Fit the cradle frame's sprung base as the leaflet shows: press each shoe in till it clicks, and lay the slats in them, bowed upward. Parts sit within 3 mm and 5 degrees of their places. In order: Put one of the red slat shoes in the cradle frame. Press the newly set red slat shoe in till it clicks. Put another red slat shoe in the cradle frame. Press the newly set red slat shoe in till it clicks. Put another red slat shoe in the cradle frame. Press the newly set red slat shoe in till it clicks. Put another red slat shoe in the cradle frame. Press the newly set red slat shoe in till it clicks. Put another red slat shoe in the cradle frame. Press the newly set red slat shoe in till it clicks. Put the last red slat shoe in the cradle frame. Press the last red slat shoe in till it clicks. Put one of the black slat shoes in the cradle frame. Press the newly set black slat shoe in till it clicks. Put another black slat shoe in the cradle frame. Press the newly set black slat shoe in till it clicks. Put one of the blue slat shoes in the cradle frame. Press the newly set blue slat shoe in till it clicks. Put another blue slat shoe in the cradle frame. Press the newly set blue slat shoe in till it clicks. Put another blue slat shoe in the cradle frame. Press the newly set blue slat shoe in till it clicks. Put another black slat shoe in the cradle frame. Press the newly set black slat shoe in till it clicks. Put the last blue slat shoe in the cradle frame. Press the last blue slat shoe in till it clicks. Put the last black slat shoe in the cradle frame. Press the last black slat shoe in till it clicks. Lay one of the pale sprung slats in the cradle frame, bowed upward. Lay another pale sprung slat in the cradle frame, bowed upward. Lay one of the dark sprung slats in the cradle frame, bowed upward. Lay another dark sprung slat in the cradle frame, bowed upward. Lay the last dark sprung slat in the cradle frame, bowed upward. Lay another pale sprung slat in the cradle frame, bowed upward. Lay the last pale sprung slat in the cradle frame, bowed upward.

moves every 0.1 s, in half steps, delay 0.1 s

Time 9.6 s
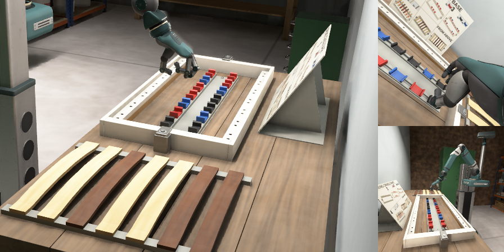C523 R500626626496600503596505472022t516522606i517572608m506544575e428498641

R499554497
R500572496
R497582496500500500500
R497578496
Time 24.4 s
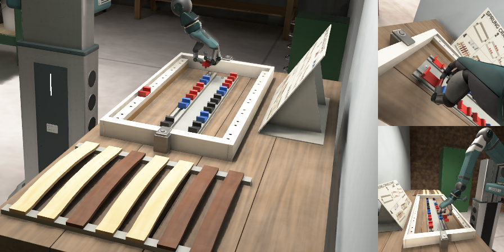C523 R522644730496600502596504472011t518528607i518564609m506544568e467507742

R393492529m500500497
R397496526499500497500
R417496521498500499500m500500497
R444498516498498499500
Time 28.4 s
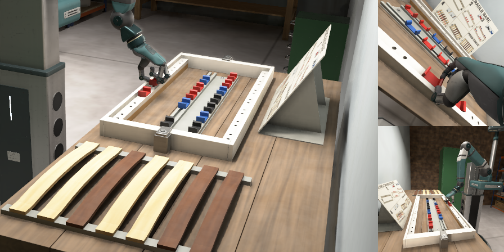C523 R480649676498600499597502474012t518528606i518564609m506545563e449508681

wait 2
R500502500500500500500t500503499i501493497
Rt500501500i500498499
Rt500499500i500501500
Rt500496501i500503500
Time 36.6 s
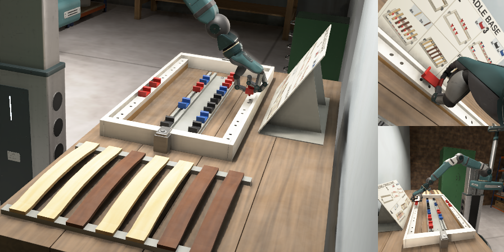C523 R558645652503600498596496473012t517528607i518564608m506544563e463536677

R502522501
R499518502
R497514501
R500508500
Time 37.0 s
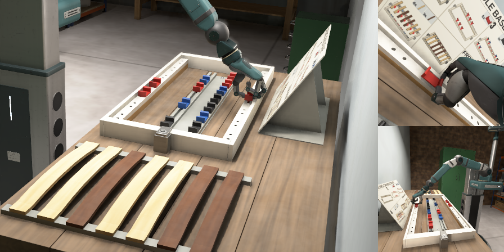C523 R558649653503600498596496473012t517528607i518564608m506544563e464539677

hold
R500502500
hold
Rt500504498i501493498
Rt500501499i500498499
Rt500499500i500501500
Rt500496500i500503500
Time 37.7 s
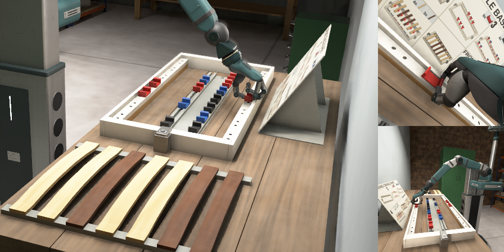C523 R558649653504600498596496473012t517528607i518565608m506544563e464539677

Rt499494501i499505500
Rt499493500i499508500m500499505
Rt500497499i499508500m500500506
Ri499507500m500500506
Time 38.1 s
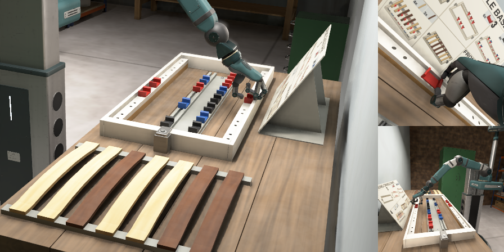C523 R558650653504600498596496473021t517521607i517570607m506544566e464539677

R500498500i499504501m500500506
R505486503t500501500m500499505
R513474506501500503500i500500501
R531480515502498505500i500498500m500500502
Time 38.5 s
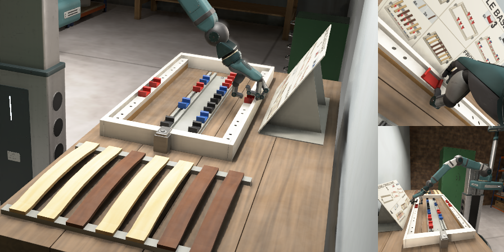C523 R559648653503600498596496473023t517521606i516575608m506543573e464539677

R545498521504498506500i501497500
R536522517
R516536508i500498500
R502536501
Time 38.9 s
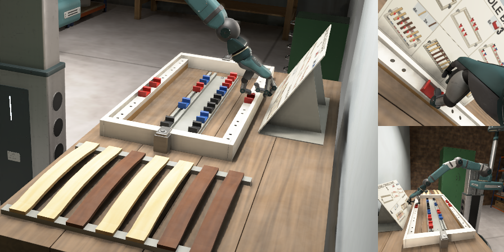C523 R566649656500600500597500475021t517522606i517573608m506543574e467547678

R500530500
R500528500
R499536502
Rt500500502
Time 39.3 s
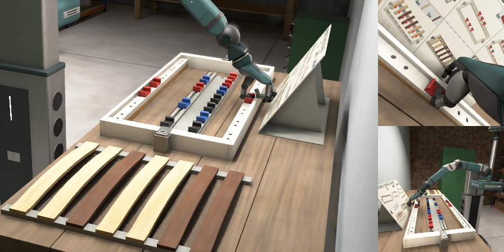C523 R566653656500600500597500474021t517522605i517572608m506543574e467550678

R500534500
hold
Rt500500503
hold
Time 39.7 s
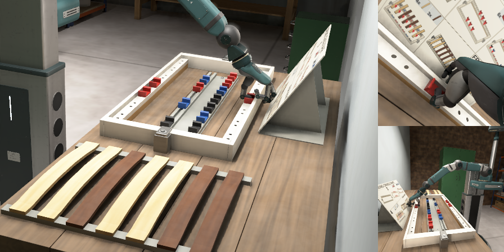C523 R565653656499600500597501474021t517522605i517572608m506543574e467551678

hold
R501514503t499499504i500501500
R496494503
R478468505498500495500t498498504
R450450507497500492500
R417458512497500492500t500499499
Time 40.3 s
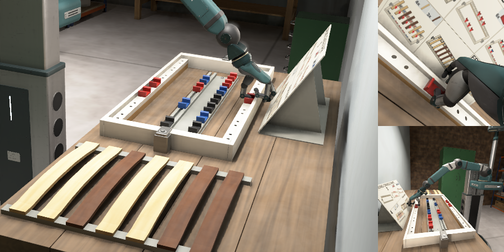C523 R563649656501600500597499474022t516521609i517573608m506543574e465539679

R394488514497502492500t501500498
R385512510498502495500
R390522508499504497500
R414522504
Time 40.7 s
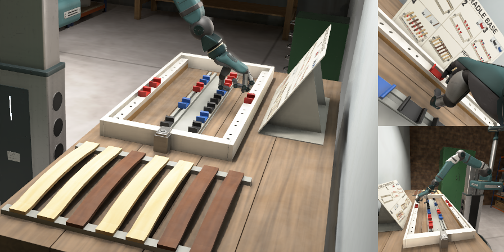C523 R542647658506600497596493473022t517521607i517573608m506543574e459524678

R442518501500502500500
R470510499
hold
hold
